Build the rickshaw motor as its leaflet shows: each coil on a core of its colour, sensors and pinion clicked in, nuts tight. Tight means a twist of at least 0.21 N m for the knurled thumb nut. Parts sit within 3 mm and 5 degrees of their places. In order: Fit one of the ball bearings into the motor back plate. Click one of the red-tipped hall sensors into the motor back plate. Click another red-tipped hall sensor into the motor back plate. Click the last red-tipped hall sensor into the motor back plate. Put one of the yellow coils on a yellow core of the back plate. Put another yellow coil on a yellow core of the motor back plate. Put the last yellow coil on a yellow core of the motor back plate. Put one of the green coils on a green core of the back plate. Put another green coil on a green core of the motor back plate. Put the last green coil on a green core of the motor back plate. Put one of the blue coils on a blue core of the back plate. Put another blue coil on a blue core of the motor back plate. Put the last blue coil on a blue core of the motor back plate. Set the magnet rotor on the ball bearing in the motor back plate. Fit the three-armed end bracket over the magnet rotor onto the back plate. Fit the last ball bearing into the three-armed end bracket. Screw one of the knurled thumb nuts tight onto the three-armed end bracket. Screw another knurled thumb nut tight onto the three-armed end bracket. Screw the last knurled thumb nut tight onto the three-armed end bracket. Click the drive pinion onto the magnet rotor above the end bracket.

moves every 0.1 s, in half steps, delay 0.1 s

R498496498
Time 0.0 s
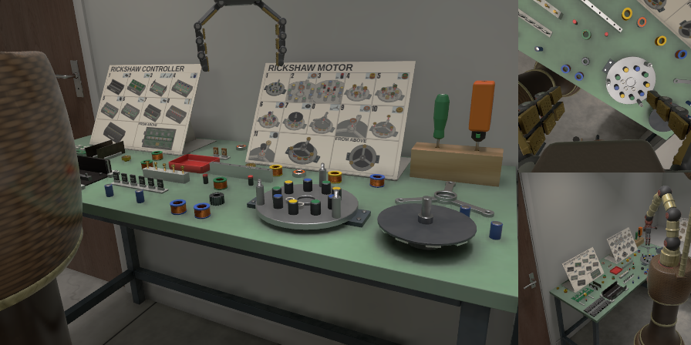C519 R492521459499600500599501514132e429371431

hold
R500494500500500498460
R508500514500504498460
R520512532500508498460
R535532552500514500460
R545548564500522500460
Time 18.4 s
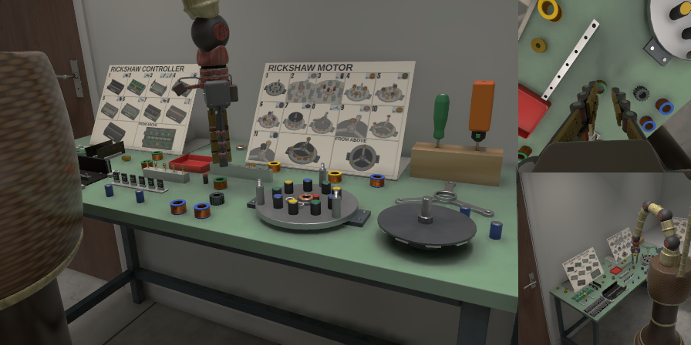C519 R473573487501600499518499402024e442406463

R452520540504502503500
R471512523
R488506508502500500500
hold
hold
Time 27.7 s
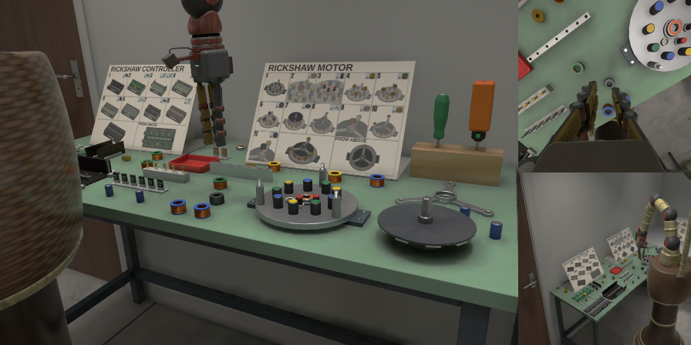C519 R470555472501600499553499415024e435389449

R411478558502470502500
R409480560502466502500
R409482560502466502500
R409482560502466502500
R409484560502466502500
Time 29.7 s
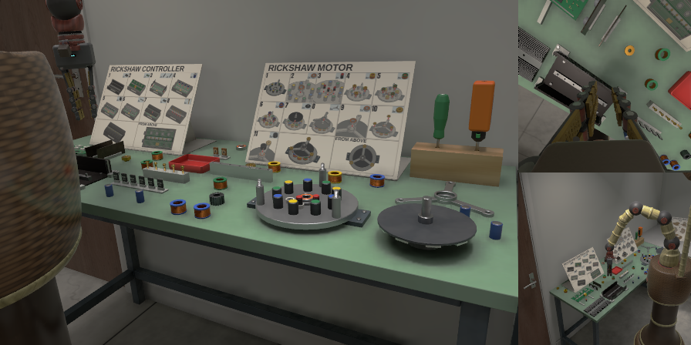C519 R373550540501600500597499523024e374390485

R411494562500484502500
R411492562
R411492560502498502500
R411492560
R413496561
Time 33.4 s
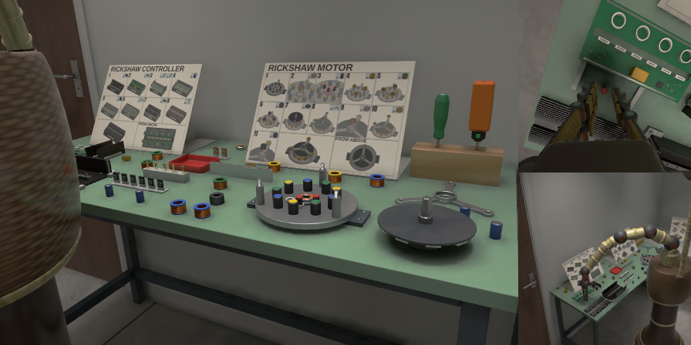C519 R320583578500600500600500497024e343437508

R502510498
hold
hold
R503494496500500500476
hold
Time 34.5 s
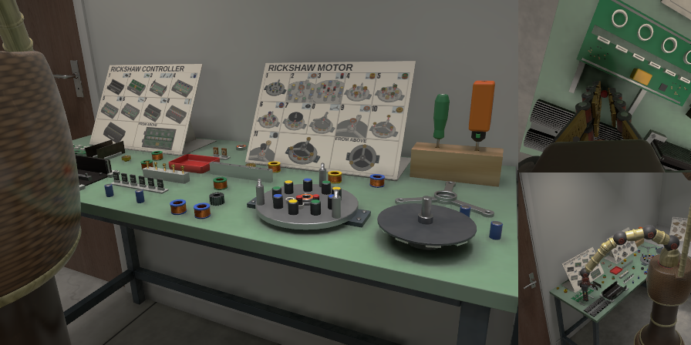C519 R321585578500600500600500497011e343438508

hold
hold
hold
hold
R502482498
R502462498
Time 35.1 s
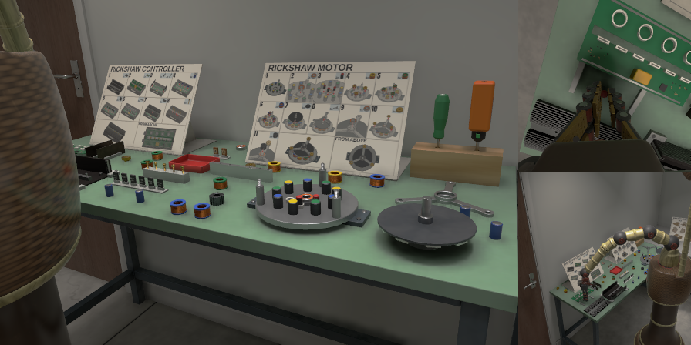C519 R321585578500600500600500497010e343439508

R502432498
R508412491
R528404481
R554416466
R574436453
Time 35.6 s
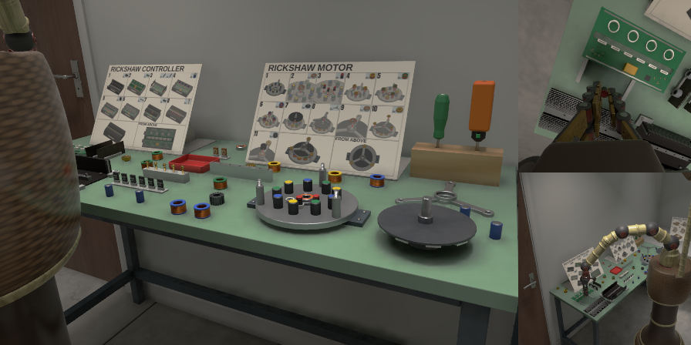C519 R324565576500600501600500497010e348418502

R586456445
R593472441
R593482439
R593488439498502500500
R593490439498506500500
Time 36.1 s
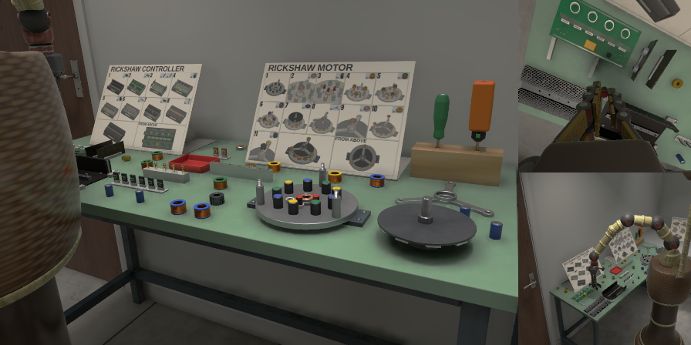C519 R347556561500600501600501497010e361402495

R595494439498512498500
R597498439498520498500
R595500439498524500500
R595500439498524500500
R595500441500524498500
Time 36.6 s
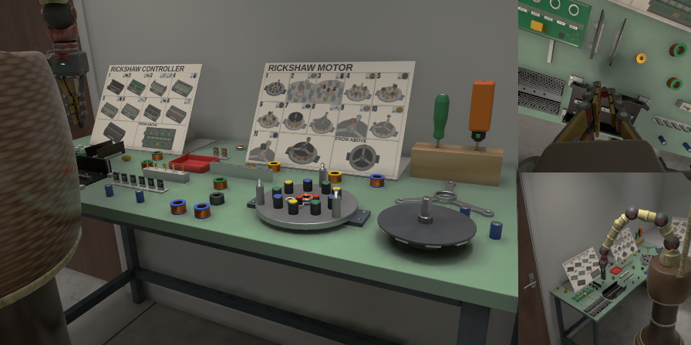C519 R372556545499600500598501481010e376395489

R593502439500524498500
R593502439498522498500
R595502439498522498500
R595500439498524498500
R593500439498524500500
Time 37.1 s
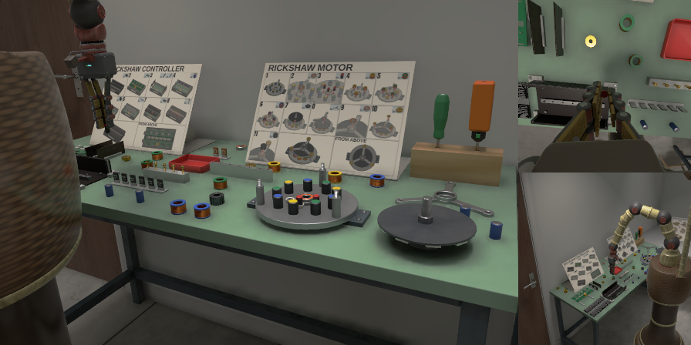C519 R398556528500600500592500460010e391392482

R593500439500524500500
R593500441500524498500
R593500441498524498500
R593498439498524498500
R593498439498524498500
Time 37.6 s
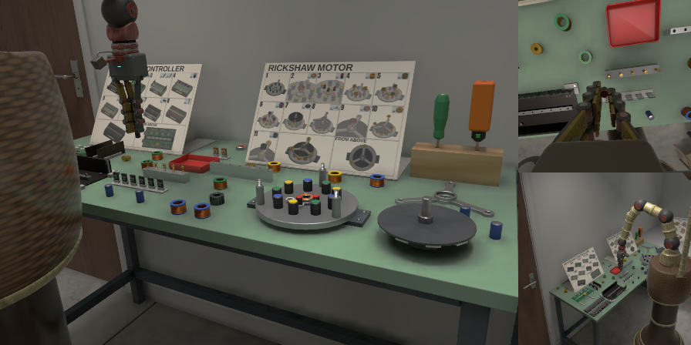C519 R423557512499600500580501441010e408390474

R591498438498522498500
R591502438498516498500
R590506436498508498500
R590508434498504498500
R590510436
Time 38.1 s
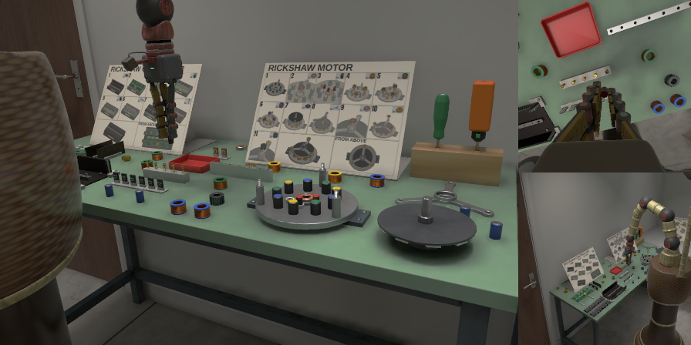C519 R445558497499600500571501430010e422391466

R588512436
R588512434
R588512434
R588512434
R588514434
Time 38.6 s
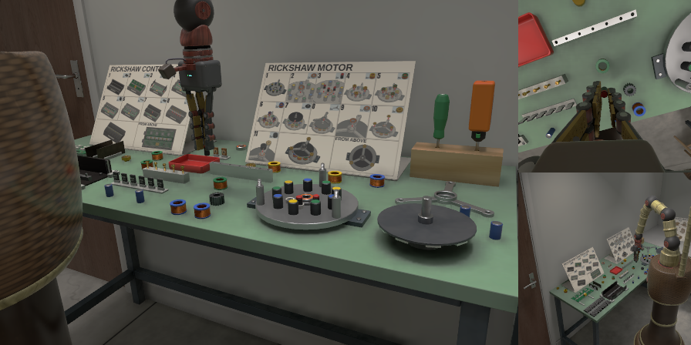C519 R469562479499600500571501429010e438395455

R590514436
R590514436
R588512434
R588514434
R586514435
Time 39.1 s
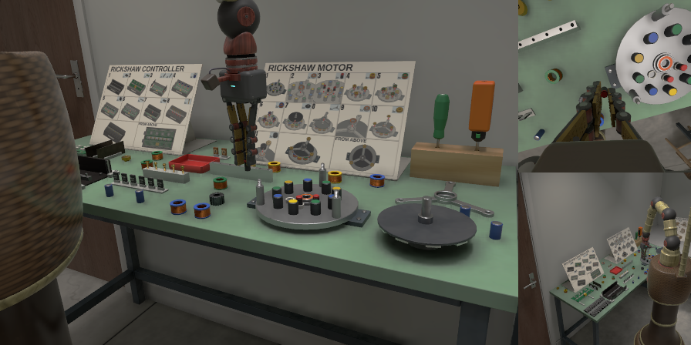C519 R495567460499600500571501429010e455404440

R578514442
R566512452
R543512470
R520514483
R505520493
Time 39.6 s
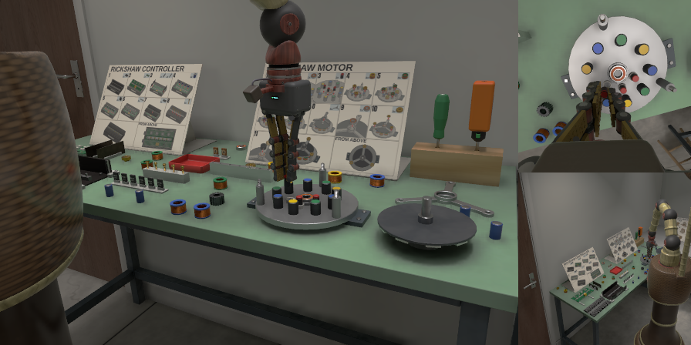C519 R512572447499600500571501429010e463411433

R500524498
R500516500
hold
hold
hold
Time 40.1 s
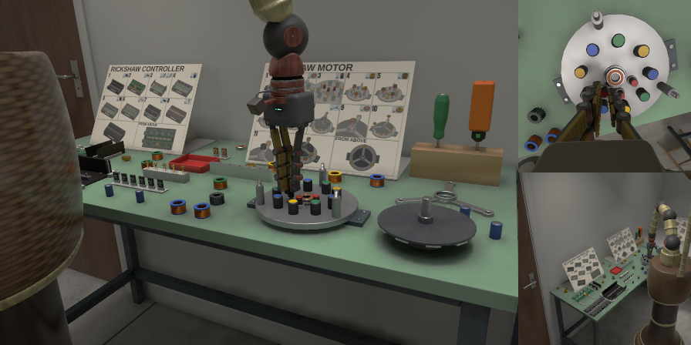C519 R512576447500600500571500429010e464414433

hold
hold
R494496499
hold
hold
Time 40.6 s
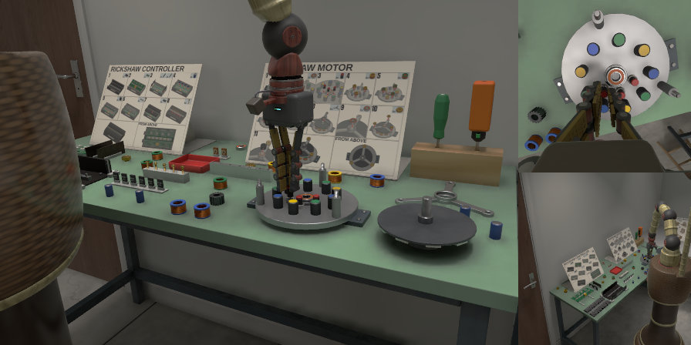C519 R512576447500600500571500429010e464414433

hold
R501500496
R501504496
R498506498
R498508498
R498510498
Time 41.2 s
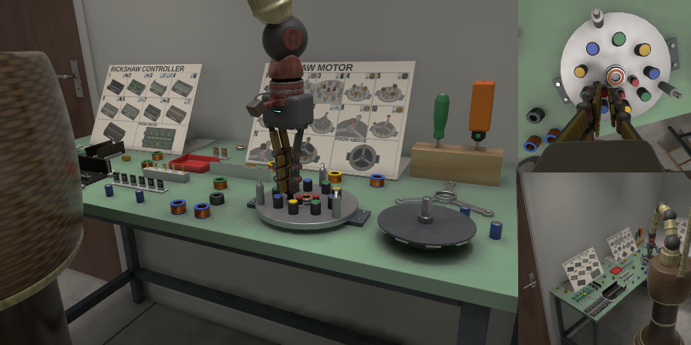C519 R512577447499600500571500429010e464415433

R498516498
R496524497
R498528498
R496518497
R496518497500500498500
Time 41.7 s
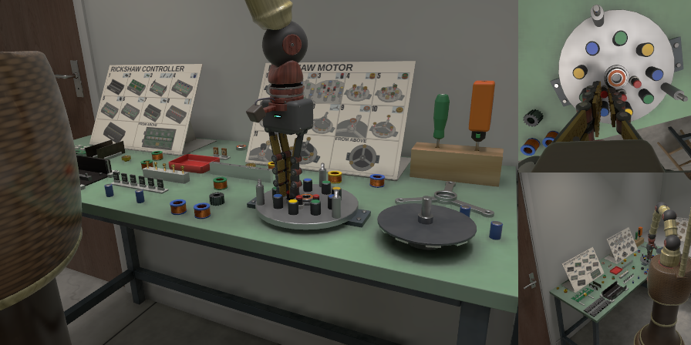C519 R512579447499600500571500429010e465417434

hold
hold
R498504498
R498494498
R498492498
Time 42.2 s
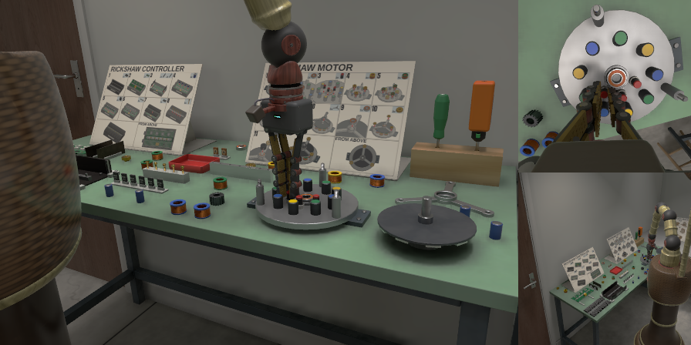C519 R512579447500600500571500429010e465417433

hold
hold
R498492498500500500510
R498492498500500500505
hold
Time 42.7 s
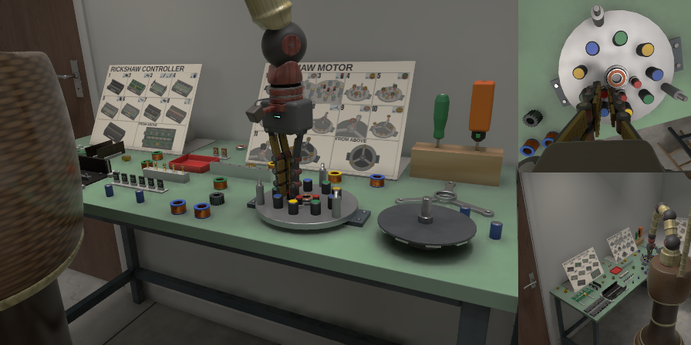C519 R512579447500600500571500429010e465416433

hold
hold
hold
hold
hold
R498484498
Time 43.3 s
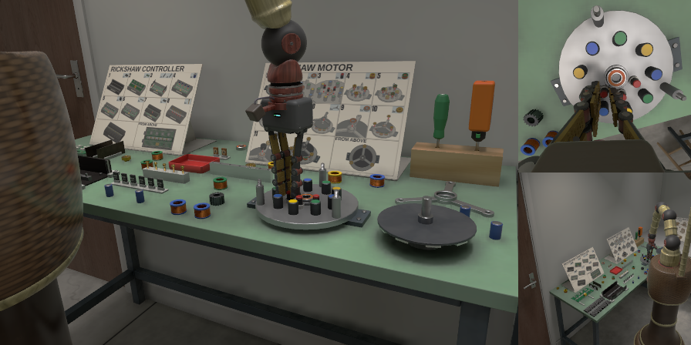C519 R512579447500600500571500429015e465416433

R500468500
R505444507
R513430519500500500528
R532434543
R547454564
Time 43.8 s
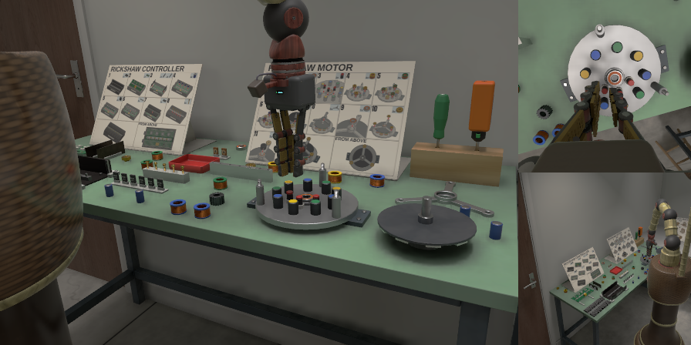C519 R514567450501600500571500429015e461408433

R557476576
R558490580
R556502580
R554510580
R548524577
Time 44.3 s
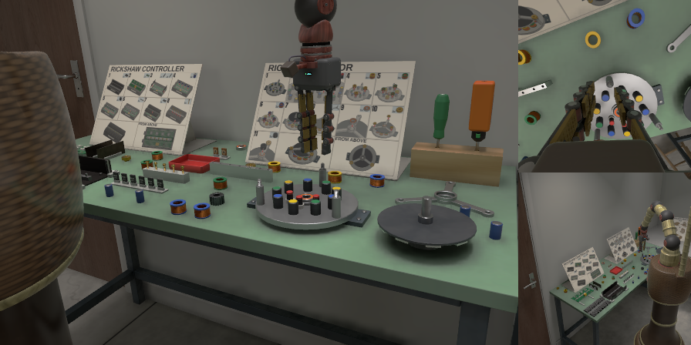C519 R530564471499600499571500429037e464414444

R545538574
R537552560
R530556546
R517546526
R506530509
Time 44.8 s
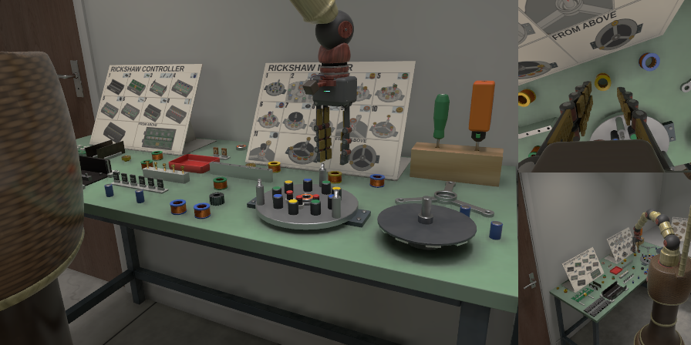C519 R541577488499600499571500429043e470435454

R500512500
hold
hold
hold
R498508500
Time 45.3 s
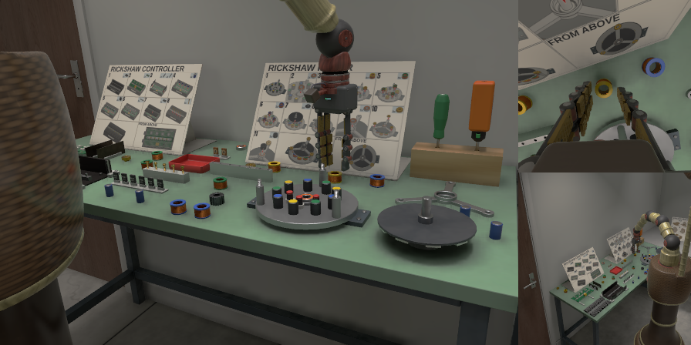C519 R541580489500600500571500429043e471439454

R498516500
R496520499
R498516500
R496510497
hold
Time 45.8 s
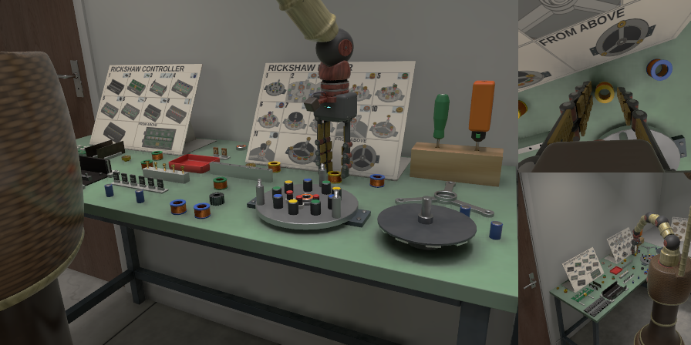C519 R541585489500600500571500429043e471443455

hold
R496496497500500500484
hold
R498496498
hold
hold
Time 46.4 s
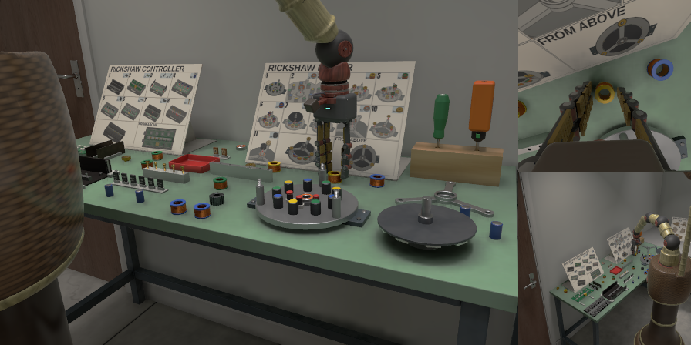C519 R541585489500600500571500429041e471443455

hold
hold
hold
hold
R498496498500500500492
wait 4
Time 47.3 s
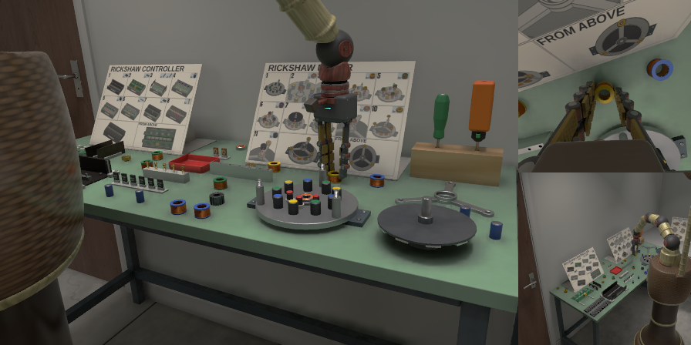C519 R541585489500600500571500429032e471443455

hold
hold
R496482497
R495466495
R484440487
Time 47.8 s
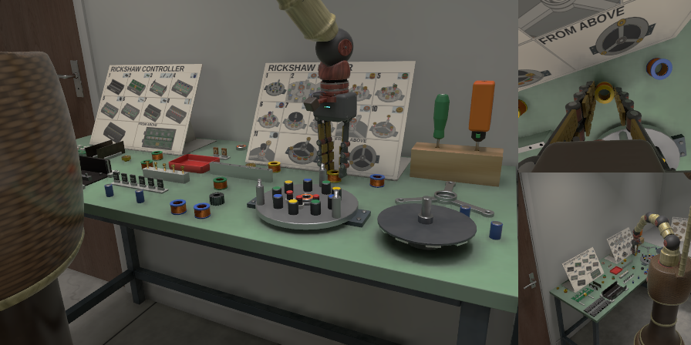C519 R541583489500600500571500429032e471443455

R468426475
R452422462
R439432447
R433450436
R430466429
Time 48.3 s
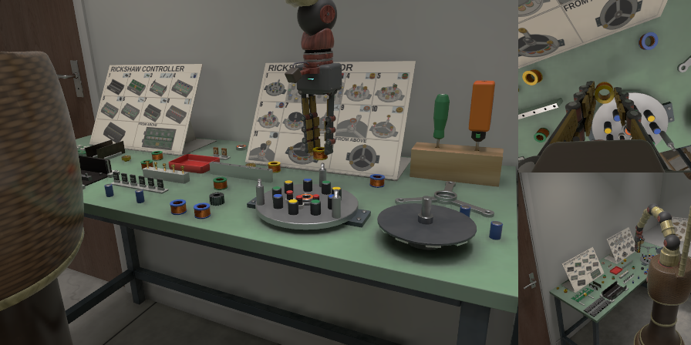C519 R530566480501600500571499429032e465421450

R431490426
R435510426
R445526436
R460530454
R478528475
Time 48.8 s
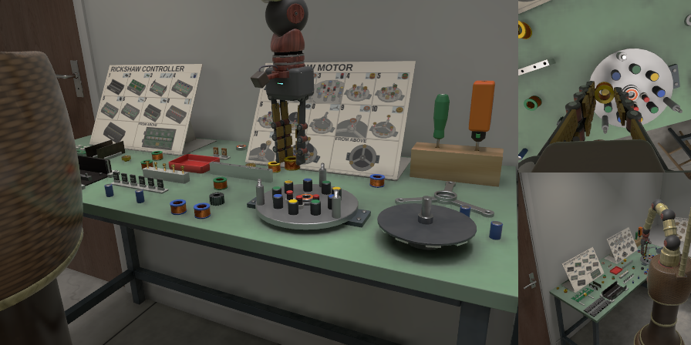C519 R513568462500600500571500429032e460410441

R492520490
R499508496
hold
hold
hold
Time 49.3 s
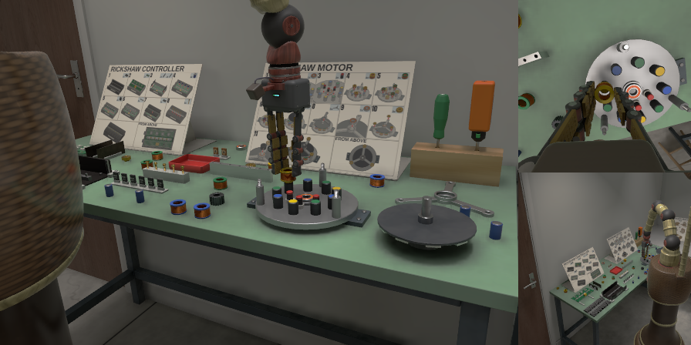C519 R512571460500600500571500429032e461412441

R498498500
R500500500
R500500500
R500500498
R498504498
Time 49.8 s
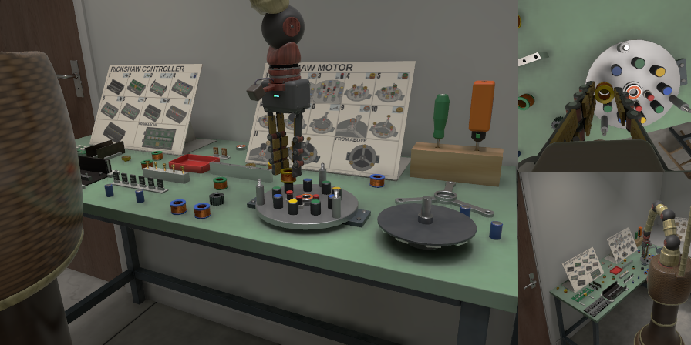C519 R512572461500600499571500429032e461412441

R498506498
R496512497
R498518498
R498522500
R498520498
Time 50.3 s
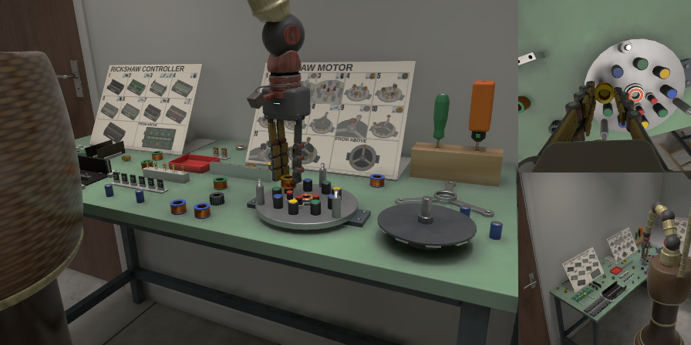C519 R512577461500600499571500429032e463416442

R498512498
R498504500
R498500500
hold
hold
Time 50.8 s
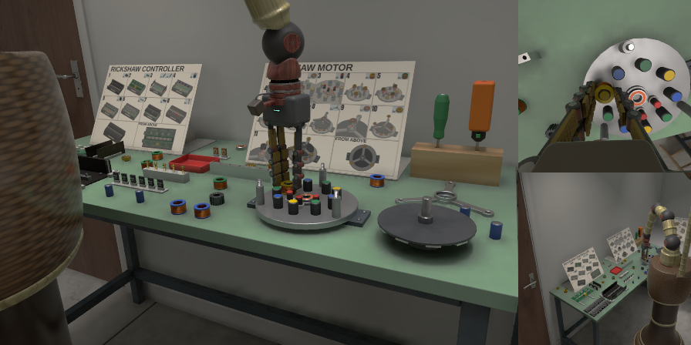C519 R512579461500600499571500429032e463418442

R498500500500500500510
R498500500502500500505
hold
hold
hold
hold
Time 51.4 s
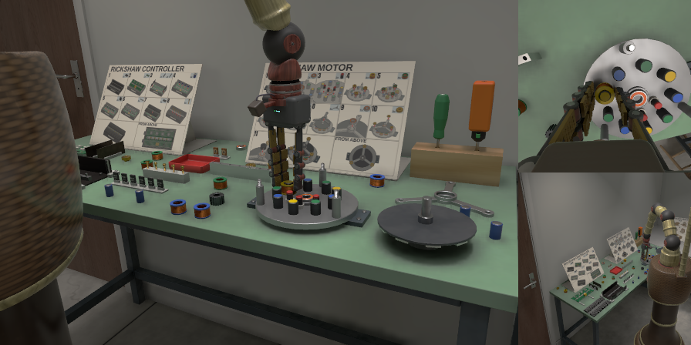C519 R512580461500600500571500429037e464418442

hold
hold
hold
R498484498
R498468500
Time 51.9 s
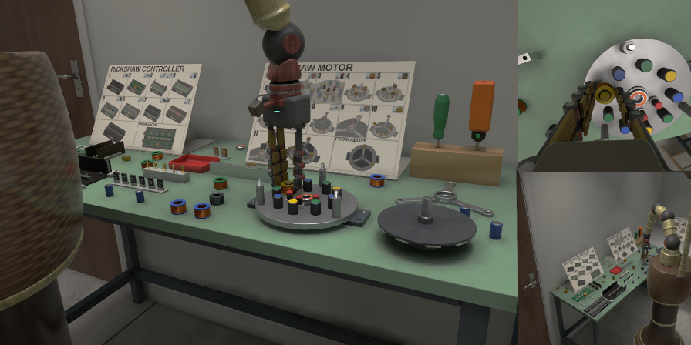C519 R512579461500600500571500429037e463417442

R498444512500496500500
R497430528500488500506
R493436558500478500500
R490456584500470500500
R487478597498466500500
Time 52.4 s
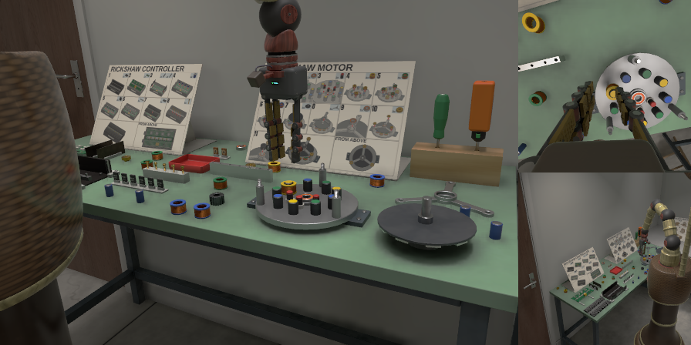C519 R511564473500600500581500441037e457408447

R486492601500464500500
R485502599500464500500
R483510597502466500500
R482522594502466500500
R483530590502466500500
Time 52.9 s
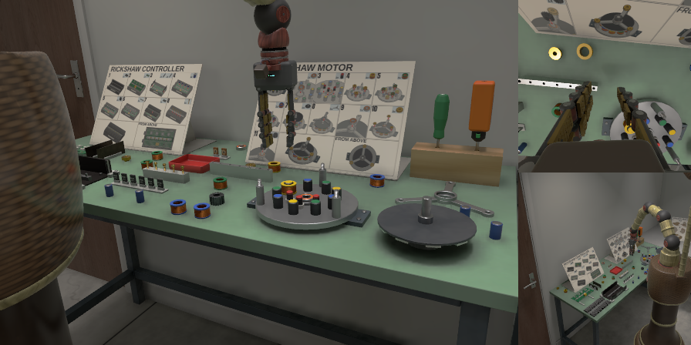C519 R508567500500600499595500470043e453415463

R482544580502474500500
R487550565502484498500
R491544535
R495528513
R498512500
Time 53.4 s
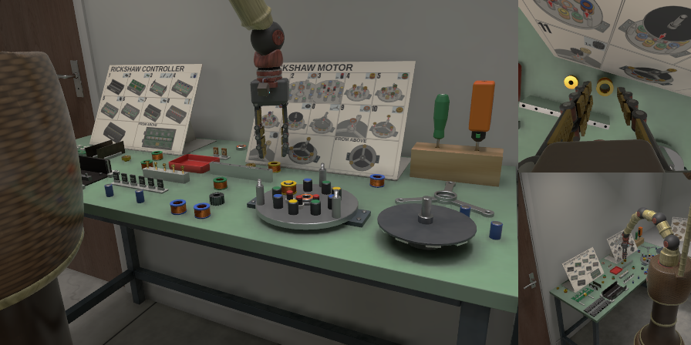C519 R505578515500600499599500484043e453426472

R499502496502500500500
hold
hold
R500506498
R500516498
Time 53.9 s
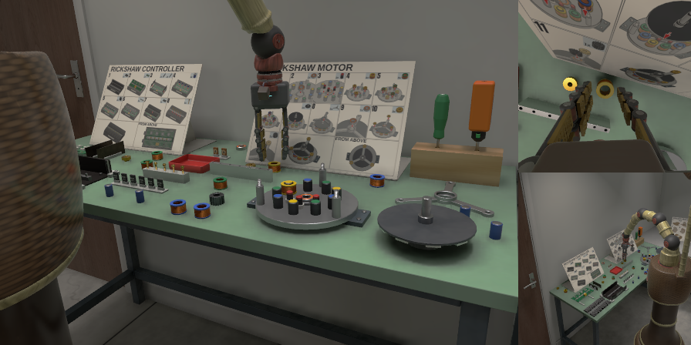C519 R505580515500600500599500484043e453428472

R499520496
R498518498
R500508498
hold
hold
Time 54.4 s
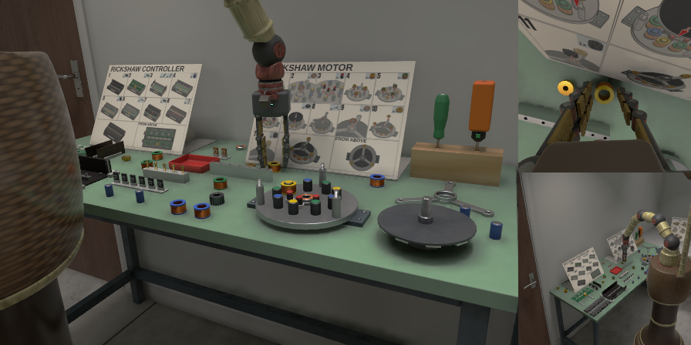C519 R505585515500600500599500484043e454432473

R496496497500500500484
hold
hold
hold
hold
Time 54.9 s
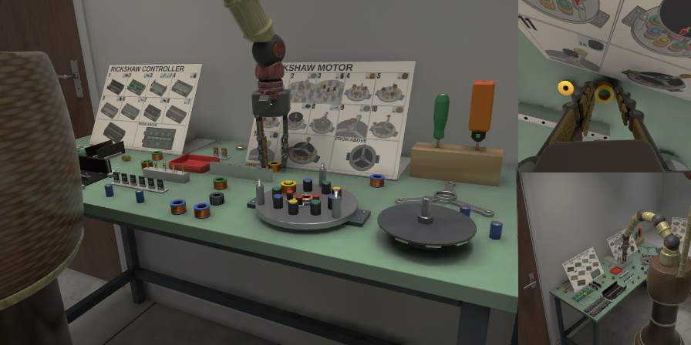C519 R505585515500600500599500484034e454432473

hold
hold
R498496498500500500492
hold
hold
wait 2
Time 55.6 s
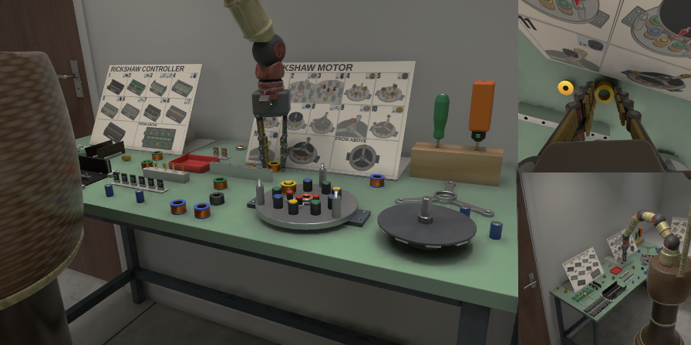C519 R505585515500600500599500484032e454432473

hold
R498482498
R500464492
R505442473
R508428447
R513432423500498500500
